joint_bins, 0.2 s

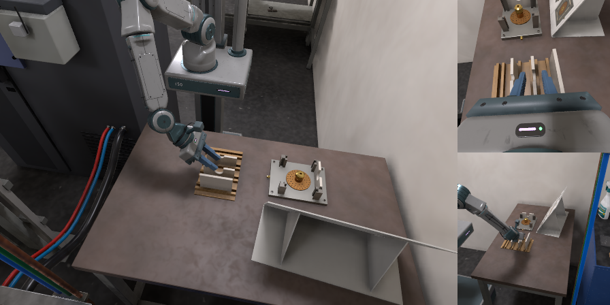R joints 20 50 29 104 44 38 52, 567 176 911, 1 74 -68, 100 -1 0, 33. Torso joints 561. Base. Camera 1125 284 1624, -65 -7 -76, -17 98 5

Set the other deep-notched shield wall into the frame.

128 128 127 126 126 131 129 76 128 128 128 128
